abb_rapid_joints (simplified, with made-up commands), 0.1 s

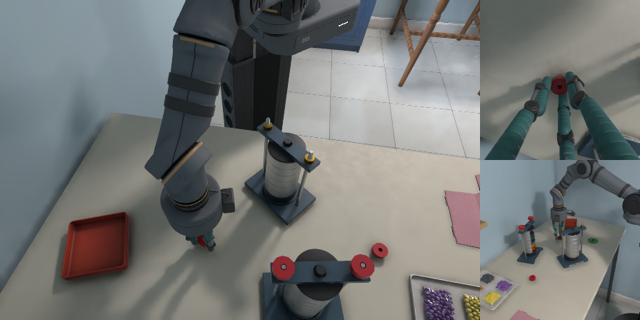R joints 52 3 58 80 -14 49 -101, 412 -485 29, -1 0 -100, -56 83 1, 29. Torso joints 796. Base. Camera 668 -539 657, -50 30 -81, 54 84 -2
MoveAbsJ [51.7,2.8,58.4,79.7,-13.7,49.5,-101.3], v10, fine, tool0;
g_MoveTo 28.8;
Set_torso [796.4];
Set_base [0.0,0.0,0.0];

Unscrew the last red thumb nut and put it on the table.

MoveAbsJ [51.5,3.1,60.0,79.5,-13.0,47.5,-99.8], v80, fine, tool0;
g_MoveTo 20.0;
Set_base [0.1,0.1,0.0];
